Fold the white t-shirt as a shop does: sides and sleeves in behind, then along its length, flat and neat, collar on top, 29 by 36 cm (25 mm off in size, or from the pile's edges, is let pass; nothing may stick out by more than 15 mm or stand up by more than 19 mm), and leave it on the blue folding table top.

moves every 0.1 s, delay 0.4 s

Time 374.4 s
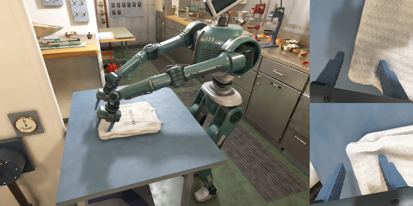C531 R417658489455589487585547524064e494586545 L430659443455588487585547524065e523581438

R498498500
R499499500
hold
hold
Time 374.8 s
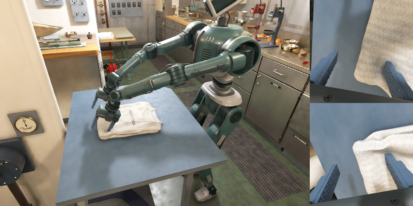C531 R415656489450585486582552523076e493585547 L429658442450585486582552523076e523579437

R498500499500500501500 L498500499500499501500
R496500498500500502500 L496499498499499502500
R495500498500500503500 L495499498499500503500
R494499498499500504500 L494499499499500503500
R494499498499500504500 L494499498499500503500
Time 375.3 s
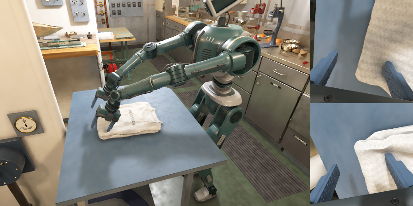C531 R415656489449585485582553523076e493585546 L428657442449585485582553524076e523579437

R494499499499500504500 L494499499499500504500
R494499499499500504500 L494499498499500504500
R494499499499500504500 L495499498499500504500
R495499498499500503500 L495499498499500503500
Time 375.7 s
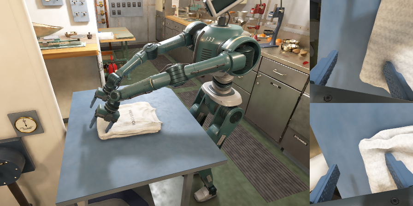C531 R412655488445582485579557523076e494585545 L426657441446583484579556523076e523580438

R495499499499500502500 L496499498499500502500
L497500500500500502500
L499500500500500501500
L500500500
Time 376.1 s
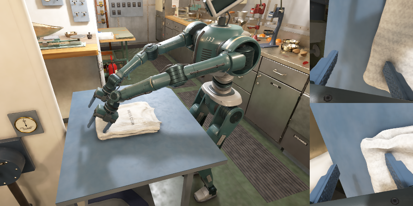C531 R410655487441579483576561522076e494586544 L424656441441579483576561522076e523581439

hold
R500500500500500501524 L500500500500500500524
R500497500500500500500 L500497501
R500492500500500499500 L500492500500500499500
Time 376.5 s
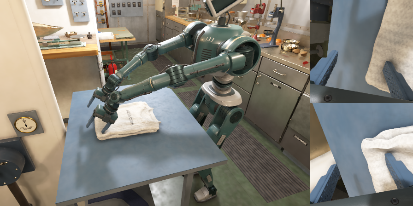C531 R409655487440578483575562521076e495586544 L423656440440578482575563522076e523581439

R501486500501500498500 L501486500501500497500
R501481501501500497500 L502481501501500497500
R503477501501499496500 L503477501501500496500
R505475501501499495500 L505475501502500495500
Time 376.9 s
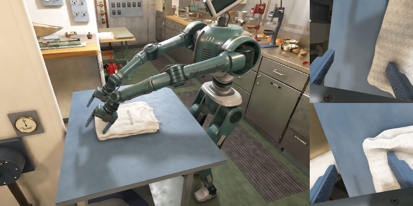C531 R409654487440578483575562521092e494585545 L423655440440578482575563522095e523580438

R508475500502500494500 L508475500502501494500
R511476499502500493500 L511476498502501493500e502485486
R514476498502500493500 L514476497502500492500
R517476498502500493500 L518475497502500492500
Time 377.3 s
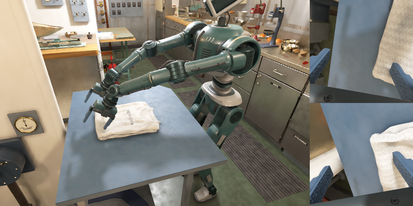C531 R410645487444581484578558523100e492579548 L424646441445582484578558523100e523572435

R520477497502500492500 L520476497502500493500
R522478497502500492500 L522478495502500493500
R523479496502500493500 L523479494502500493500
R523480496502500493500 L524480494502500493500
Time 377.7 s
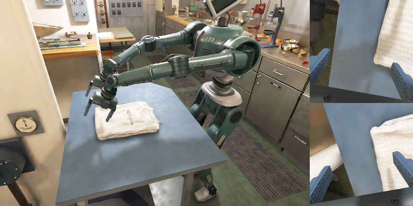C531 R416634487453587486583549525100e490571550 L429635440454588486584548524100e525564428

R523482495502500492500 L524481495502500492500
R523483494502500492500 L523483496502500492500
R523485494503500492500 L522485496503500492500
R523486495503500491500 L522487495503500491500
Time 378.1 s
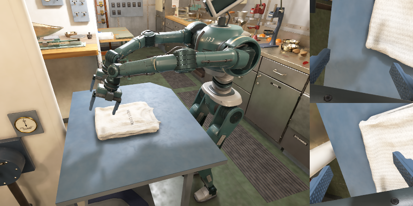C531 R426624486463592489588539526100e490565552 L439626438463592489589538526100e530555419

R523488494502500491500 L523488495502500490500
R523488494502500491500 L523487496502501491500
R525489493503500491500 L523488495503500491500
R525490492503500491500 L524490494503500491500
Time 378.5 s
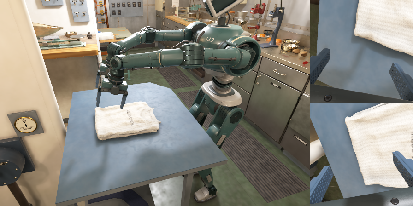C531 R436617484474596493592527527100e490561551 L450618436475596493593526527100e534551414

R523491492502500491500 L523491495502500491500
R520493493502500492500 L520493497502500492500
R516495495502501495500 L515495497501500494500
R512497496501500496500 L510497497501500496500
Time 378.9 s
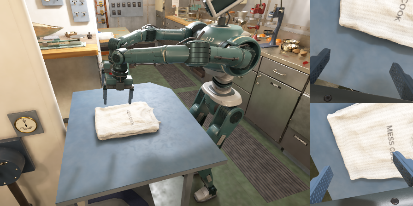C531 R447612481488599497595513528100e491558547 L460613434488599497595512528100e537548410

R506499498 L506499499
hold
hold
R505502503500500500460 L504502504500500500460
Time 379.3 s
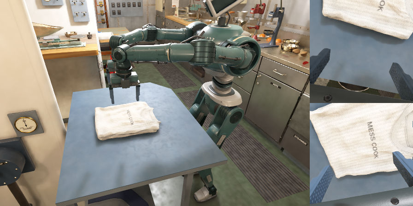C531 R455609478498600500596502528100e492557544 L468610432499600500596501528100e540546408

R510505507501500500460 L509505508500500500460
R516509512501501500460 L515509514500500500460
R521512515500501500460 L520513518500500500462
R524515518 L523516521e505497495
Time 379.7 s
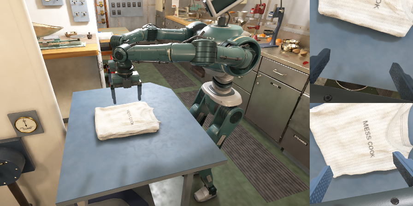C531 R456609478499600500596501528100e492557545 L469610432500600500596500528100e540546407

R526518520500500499500 L525519523
R526521519 L526521523500500499500
R526523518 L524523521
R524523517 L523524520
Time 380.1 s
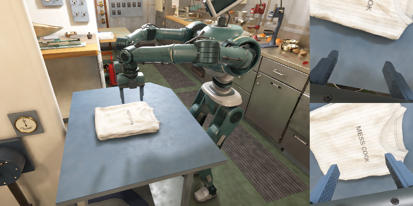C531 R464613483499600500596501528067e490559556 L477615439500600500596500528066e543545405

R523524517e500507517 L522525520
R522525516e501506517 L521526519
R521526515500500499500 L520527518e494507504
R520527514e500512512 L519527517
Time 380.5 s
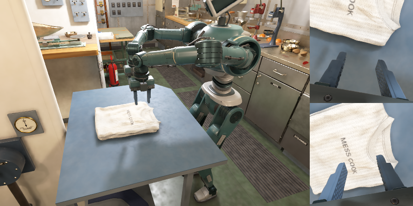C531 R476623492499600500596501528050e489562567 L488624449500600500596500528050e543547404

R519528514e501516511 L518528516e495504503
R518532513 L517532514e491514507
R515531511 L514531513
R512528509 L512529511
